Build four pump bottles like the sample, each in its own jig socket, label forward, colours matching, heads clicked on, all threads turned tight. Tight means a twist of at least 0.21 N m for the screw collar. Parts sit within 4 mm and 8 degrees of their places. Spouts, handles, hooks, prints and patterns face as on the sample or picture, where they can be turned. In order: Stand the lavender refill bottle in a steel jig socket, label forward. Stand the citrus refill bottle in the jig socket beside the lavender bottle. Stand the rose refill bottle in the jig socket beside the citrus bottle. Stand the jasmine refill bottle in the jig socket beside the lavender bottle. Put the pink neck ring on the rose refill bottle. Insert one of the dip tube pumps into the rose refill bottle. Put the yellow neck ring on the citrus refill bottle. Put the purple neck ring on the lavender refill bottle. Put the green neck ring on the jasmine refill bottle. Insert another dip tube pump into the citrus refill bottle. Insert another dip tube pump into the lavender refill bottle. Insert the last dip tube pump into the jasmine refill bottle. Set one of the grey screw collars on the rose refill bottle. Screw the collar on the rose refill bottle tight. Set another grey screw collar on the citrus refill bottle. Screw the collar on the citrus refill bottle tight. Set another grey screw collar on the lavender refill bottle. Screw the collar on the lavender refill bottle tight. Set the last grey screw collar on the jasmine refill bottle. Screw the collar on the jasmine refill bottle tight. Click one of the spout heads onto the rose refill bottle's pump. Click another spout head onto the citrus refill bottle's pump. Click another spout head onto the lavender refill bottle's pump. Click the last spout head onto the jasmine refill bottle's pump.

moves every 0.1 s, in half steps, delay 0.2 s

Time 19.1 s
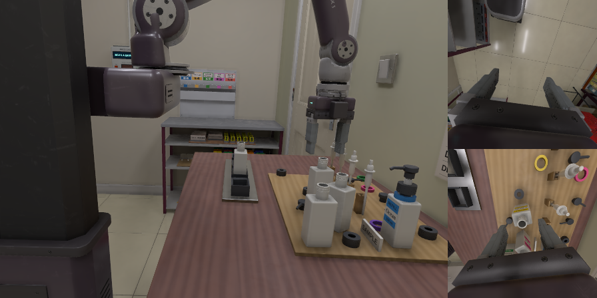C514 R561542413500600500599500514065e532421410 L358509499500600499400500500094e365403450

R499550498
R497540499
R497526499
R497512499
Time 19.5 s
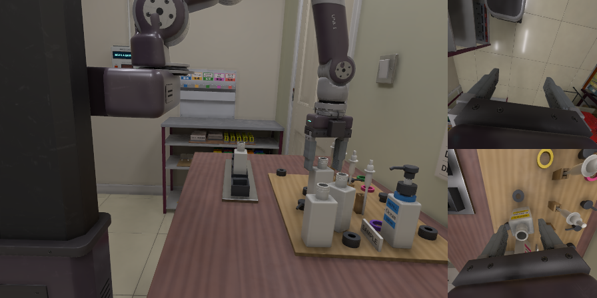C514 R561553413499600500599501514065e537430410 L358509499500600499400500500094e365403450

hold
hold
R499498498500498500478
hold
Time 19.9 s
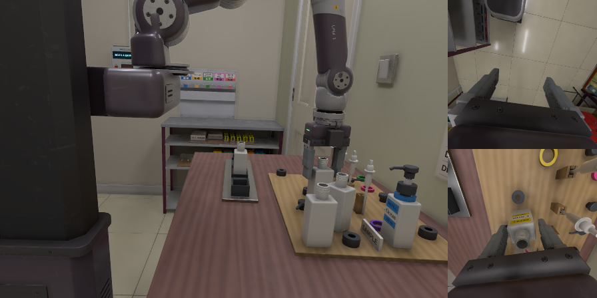C514 R561555413500600500599500514065e538431410 L358509499500600499400500500094e365403450

hold
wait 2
R497498499500500500493
R497498499500500500504
hold
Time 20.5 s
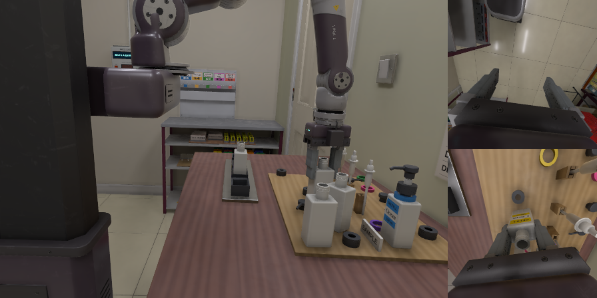C514 R561555413499600500599501515048e538431410 L358509499500600499400500500094e365403450

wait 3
R498476501500496500500
R497452508500488500500
R491438532500472500500
R483438561500458500500
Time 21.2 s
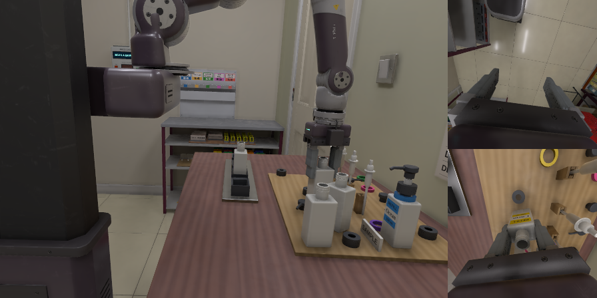C514 R561550414500600500598500519048e536427411 L358509499500600499400500500094e365403450

R476448590500448500500
R466462609501442502500
R455476613503440501500
R443486611503440501500
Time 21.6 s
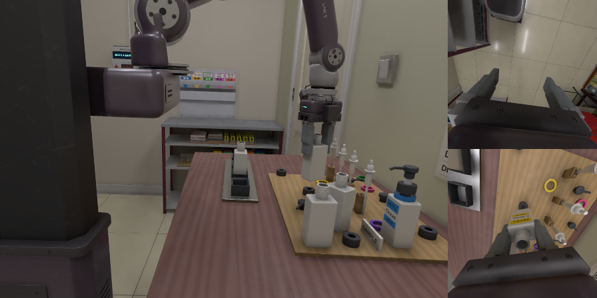C514 R556539432500600499585500553048e528418423 L358509499500600499400500500094e365403450

R429494602503440501500
R416500592503440501500
R402506578501440502500
R396510568501440502500
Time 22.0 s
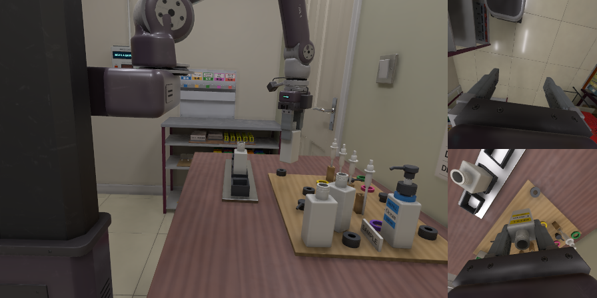C514 R542538454500600500553500585048e518416438 L358509499500600499400500500094e365403450

R395512555503444501500
R402516541501450502500
R426516530501462502500
R449516518501474502500
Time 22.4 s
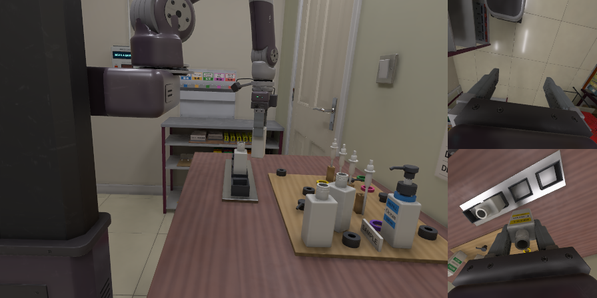C514 R523540465501600500519500598048e507416450 L358509499500600499400500500094e365403450

R475510508501486502500
hold
hold
hold
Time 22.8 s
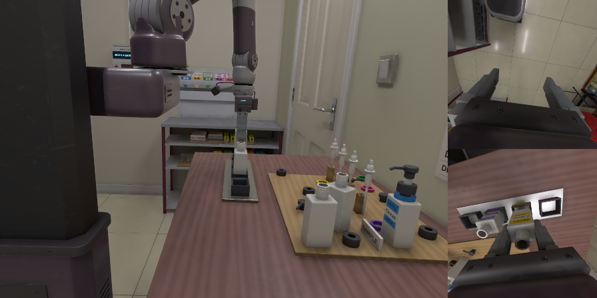C514 R514543469500600499502501600048e504418454 L358509499500600499400500500094e365403450

R499508498
R497518499
R499520498
R499520498
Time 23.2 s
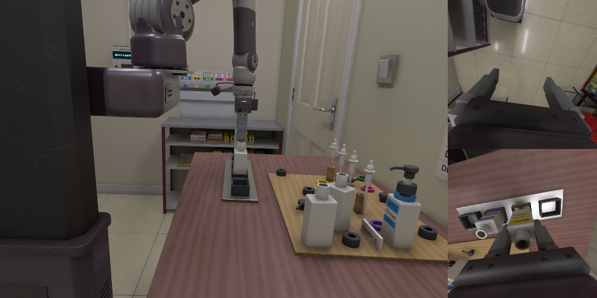C514 R514545469499600499502501600048e505419455 L358509499500600499400500500094e365403450

R499526496
R499528498
R499526498
R499520498
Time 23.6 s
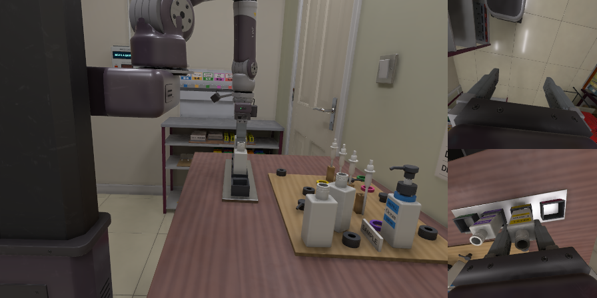C514 R514551469500600499502501600048e507424458 L358509499500600499400500500094e365403450

R499512496
R499506498
hold
hold
